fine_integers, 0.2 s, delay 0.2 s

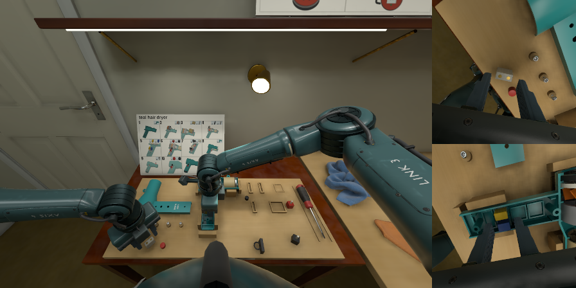R 380 19 799, 1 0 -100, 100 0 1, 32. L 289 217 789, 0 0 -100, 73 -69 0, 40. Base. Head 0 38. Camera 116 0 1294, 79 0 -61, 0 -100 0
38033,1921,79913,22219,22174,89,3182,28889,21656,78872,-28844,-12394,19,3982,0,0,0,14,6619

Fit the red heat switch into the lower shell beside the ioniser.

38680,-3186,82683,25202,18767,-16,3182,28880,21657,78868,-28845,-12384,19,3982,0,1,0,19,6620
